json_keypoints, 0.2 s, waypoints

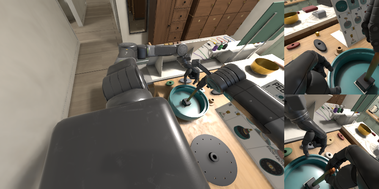R 389 298 202, -3 16 -99, 87 49 5, 7, tips 15 35 125, 24 56 125, 6 57 125, -10 43 56, -22 42 51. L 430 393 118, -14 -45 -88, -96 29 0, 25, tips 15 -19 124, 15 -74 126, 6 -44 74, -10 -40 66, -22 -39 60. Base. Head 75 56. Camera 9 73 606, 14 53 -83, 96 -26 0
{"right": {"points": [392.6, 278.7, 320.1, 377.0, 291.3, 201.0, 400.1, 304.2, 202.3], "thumb": [15.0, 34.7, 124.5], "index": [23.6, 55.9, 125.2], "middle": [6.2, 56.7, 125.2], "ring": [-9.9, 43.0, 56.2], "little": [-21.7, 41.6, 51.2]}, "left": {"points": [446.7, 447.5, 223.7, 408.8, 399.7, 117.9, 451.9, 386.9, 117.9], "thumb": [15.0, -19.0, 124.1], "index": [15.0, -74.2, 125.7], "middle": [6.2, -43.7, 74.2], "ring": [-10.0, -40.5, 66.3], "little": [-21.6, -38.8, 59.9]}, "base": [0.0, 0.0, 0.000], "head": [1.305, 0.983]}

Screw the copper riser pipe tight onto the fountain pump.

{"right": {"points": [390.8, 278.7, 318.9, 380.1, 294.5, 200.0, 398.8, 301.5, 201.0], "thumb": [14.9, 48.1, 120.3], "index": [22.7, 50.9, 123.4], "middle": [5.9, 50.3, 122.3], "ring": [-10.2, 42.5, 55.8], "little": [-21.3, 41.6, 51.1]}, "left": {"points": [446.8, 447.1, 222.9, 409.0, 399.3, 117.2, 451.8, 386.5, 117.0], "thumb": [15.1, -19.1, 124.2], "index": [15.0, -73.9, 125.6], "middle": [6.2, -43.8, 74.5], "ring": [-10.1, -40.5, 65.5], "little": [-21.4, -38.8, 60.0]}}
